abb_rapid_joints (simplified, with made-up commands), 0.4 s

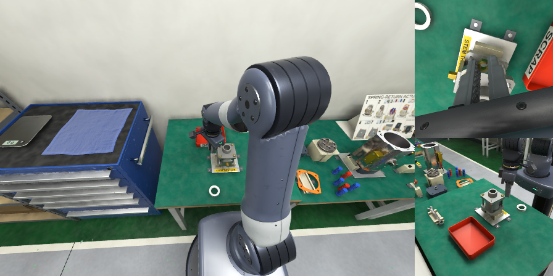R joints -16 28 100 0 52 -107, 437 107 170, 1 0 -100, 83 55 1, 13. Torso joints 532. Base. Head -3 50. Camera 18 150 753, 64 -3 -77, -5 -100 0
MoveAbsJ [-16.0,27.5,100.3,-0.4,51.6,-107.2], v10, fine, tool0;
g_MoveTo 12.5;
Set_torso [531.6];
Set_base [0.0,0.0,0.0];
Set_head [-3.0,50.0];

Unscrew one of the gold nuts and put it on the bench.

MoveAbsJ [-23.8,27.3,108.1,0.0,44.2,-49.1], v200, fine, tool0;
g_MoveTo 9.5;
Set_base [-0.2,0.1,0.0];
Set_head [-2.9,49.9];
